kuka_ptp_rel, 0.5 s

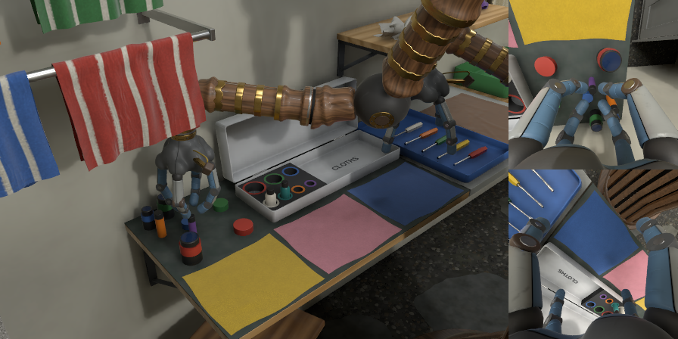R joints -20 -9 -8 124 -1 -115 -63, 401 -64 950, 0 0 -100, 0 100 0, 195, tips 0 -110 179, 109 0 179, 0 109 179, -109 0 179. L joints -18 27 63 85 -28 -96 -94, 596 508 882, -3 6 -100, -66 75 7, 33, tips 0 26 179, 27 0 179, 0 -27 179, -27 0 179. Torso joints 567. Base. Camera -261 929 1541, 70 -50 -52, -60 -80 -5

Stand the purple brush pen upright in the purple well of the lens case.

L: PTP_REL {A1 0.48, A2 -0.47, A3 -0.17, A4 -2.48, A5 0.55, A6 2.37, A7 0.86}
L: GRIP(33.3)
